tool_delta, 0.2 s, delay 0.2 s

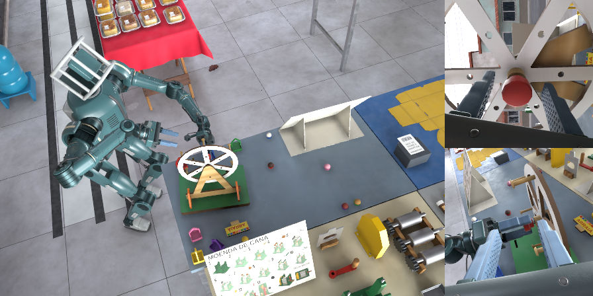R -319 1249 1017, 91 42 -2, -2 0 -100, 46. L -197 1386 1011, 11 2 -99, 25 97 5, 58. Base. Camera 1631, -7 79 61, 100 9 0

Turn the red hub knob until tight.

R500500500 L501501499499500441500 B500500500
